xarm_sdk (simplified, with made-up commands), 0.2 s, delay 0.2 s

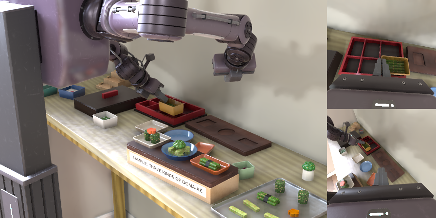R 376 -348 265, 53 55 -64, 72 -70 0, 0. L 518 31 75, 69 -15 -70, -16 -99 5, 2. Base. Camera -832 -1171 733, 70 62 -36, 66 -75 -3
right.set_servo_cartesian([375.8, -347.8, 264.7, 179.6, -49.9, 46.3])
right.set_gripper_position(0)
left.set_servo_cartesian([517.6, 30.7, 74.9, 175.7, -45.1, -6.0])
left.set_gripper_position(14)
base.move(0.0, 0.0, 0.0)

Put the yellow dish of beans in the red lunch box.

right.set_servo_cartesian([375.8, -347.8, 264.7, 179.5, -49.8, 46.3])
right.set_gripper_position(2)
left.set_servo_cartesian([517.2, 29.7, 61.7, 175.4, -44.5, -5.3])
left.set_gripper_position(1)
